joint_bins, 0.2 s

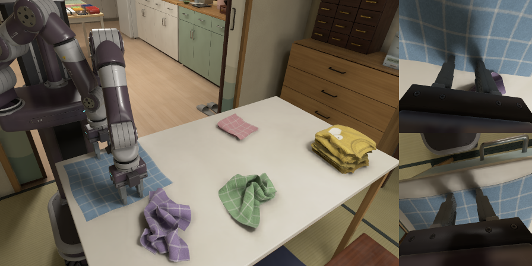R joints -48 38 5 117 1 20 46, 299 73 794, -1 0 -100, -2 100 0, 39. L joints -12 57 0 79 0 43 14, 550 81 794, 1 0 -100, -3 100 0, 40. Torso joints 622. Base. Camera 1137 -78 1420, -69 47 -56, 54 84 4

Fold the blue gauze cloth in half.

127 128 128 129 124 127 132 91 128 128 128 128 128 127 128 90 128 128 128 128
